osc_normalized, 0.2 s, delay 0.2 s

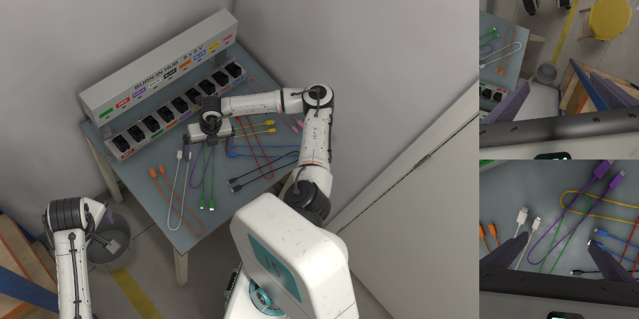R 370 -427 820, -3 10 -99, -81 -59 -4, 128. L 476 38 1158, 0 0 -100, 0 100 0, 128. Base. Camera 185 185 2254, 5 -40 -91, -93 -35 10

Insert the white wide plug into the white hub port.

[0.114, 0.037, 0.051, -0.083, -0.012, -0.109, -1.00, 0.000, 0.000, 0.000, 0.000, 0.000, 0.000, -1.00, 0.000, 0.000, 0.000]
